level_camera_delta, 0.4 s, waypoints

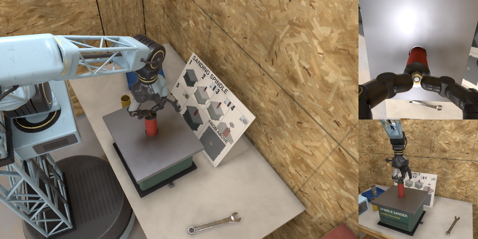R -82 860 646, -1 100 0, 86 1 51, 9, tips 0 -19 158, 30 99 175, 0 13 160, -30 95 176. Camera 1183, 2 81 58, 100 -2 0

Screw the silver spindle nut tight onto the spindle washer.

R500501501500591500491t500506497i500498501m500491495r500499500
